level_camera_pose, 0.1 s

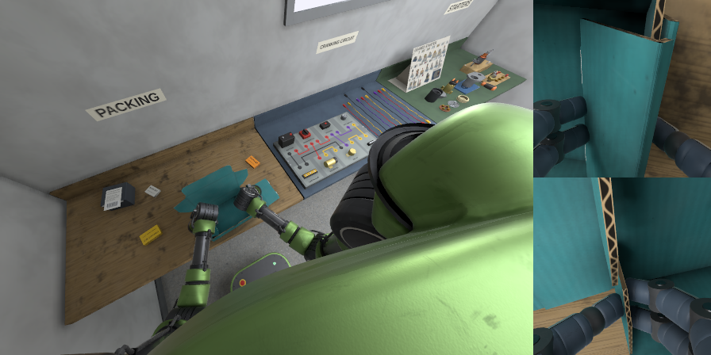R -116 863 387, -39 86 32, -82 -17 -55, 0, tips 0 -6 141, 12 8 144, -12 8 144. L -295 885 229, -2 98 20, -84 10 -53, 40, tips 0 25 144, 12 -33 146, -12 -31 146. Base. Camera 920, 0 87 50, 100 0 0
R471716347461586532418483445000t500500500i500500500m500500500 L426721307498598520416510447040t500500500i500500500m500500500 B500500500

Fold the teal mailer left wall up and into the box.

R471716347462587531418483446000t500517491i500480489m500478487 L426724306498598519416508446025i500507500m500505500
